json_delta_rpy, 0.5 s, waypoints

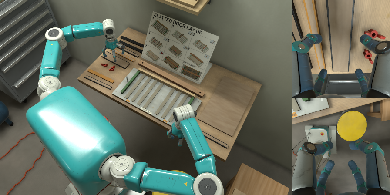R 363 -291 937, 0 0 -100, -70 -71 1, 46, tips 0 -29 123, 29 0 123, 0 29 123, -29 0 123. L 517 393 864, 0 0 -100, -54 -84 0, 93, tips 0 53 123, 54 0 123, 0 -54 123, -54 0 123. Base. Camera -53 -552 2005, 36 41 -84, 73 -69 -3

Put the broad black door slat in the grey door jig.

{"right": {"position": {"x": 0.2, "y": 0.6, "z": 0.5}, "thumb": {"thumb_x": 0.0, "thumb_y": -0.1, "thumb_z": 0.0}, "index": {"index_x": -0.3, "index_y": 0.0, "index_z": 0.1}, "middle": {"middle_x": 0.0, "middle_y": -0.3, "middle_z": 0.1}, "ring": {"ring_x": 0.3, "ring_y": 0.0, "ring_z": 0.1}}, "left": {"position": {"x": 2.1, "y": 1.9, "z": -52.0}, "rotation": {"roll": -0.2, "pitch": -0.4, "yaw": 0.0}, "thumb": {"thumb_x": 0.0, "thumb_y": 0.1, "thumb_z": 0.0}, "index": {"index_x": 0.0, "index_y": 0.0, "index_z": -0.4}, "middle": {"middle_x": 0.0, "middle_y": -0.1, "middle_z": -0.4}, "ring": {"ring_x": 0.0, "ring_y": 0.0, "ring_z": -0.4}}}
